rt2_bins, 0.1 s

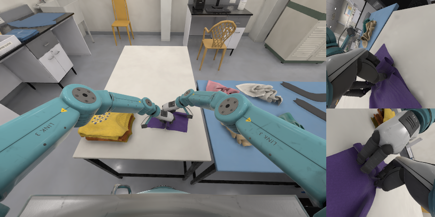R 576 -33 816, 29 1 -96, 3 100 3, 0, tips 16 36 124, 21 50 125, 5 46 125. L 504 -25 816, 24 -7 -97, 4 100 -6, 9, tips 14 -34 124, 21 -57 125, 4 -60 125. Base. Head 0 52. Camera 114 0 1448, 62 0 -79, 0 -100 0

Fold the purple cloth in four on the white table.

0 128 128 128 128 128 128 255 128 128 128 128 128 128 128 128 128 128 127 128 128 128 128 249 128 126 128 128 130 128 128 129 128 128 128 128 128 128
